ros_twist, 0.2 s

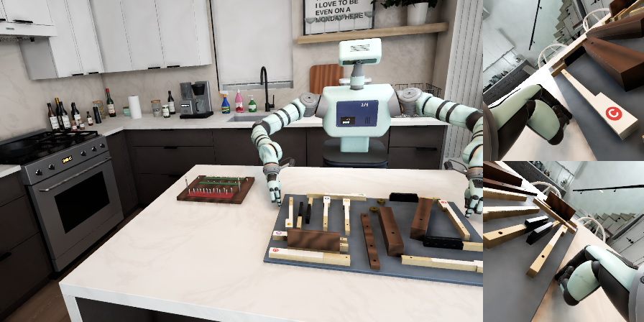R 662 -293 922, 10 19 -98, 99 0 10, 0, tips 17 37 68, 15 40 104, 5 37 63. L 661 305 923, 11 -19 -98, -99 0 -11, 0, tips 17 -37 68, 14 -40 105, 5 -36 63. Base. Camera 1670 -104 1450, -90 -29 -33, -28 96 -8

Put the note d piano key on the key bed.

right_twist: {linear: {x: -0.001, y: 0.036, z: 0.000}, angular: {x: 0.00, y: 0.00, z: 0.00}}
right_gripper: {position: 0.000}
right_thumb: {thumb_x: 0.000, thumb_y: 0.000, thumb_z: 0.000}
right_index: {index_x: 0.000, index_y: 0.000, index_z: 0.000}
right_middle: {middle_x: 0.000, middle_y: 0.000, middle_z: 0.000}
left_twist: {linear: {x: 0.001, y: -0.035, z: 0.001}, angular: {x: 0.00, y: 0.00, z: 0.00}}
left_gripper: {position: 0.000}
left_thumb: {thumb_x: 0.000, thumb_y: 0.000, thumb_z: 0.000}
left_index: {index_x: 0.000, index_y: 0.000, index_z: 0.000}
left_middle: {middle_x: 0.000, middle_y: 0.000, middle_z: 0.000}
cmd_vel: {linear: {x: 0.000, y: 0.000}, angular: {z: 0.00}}
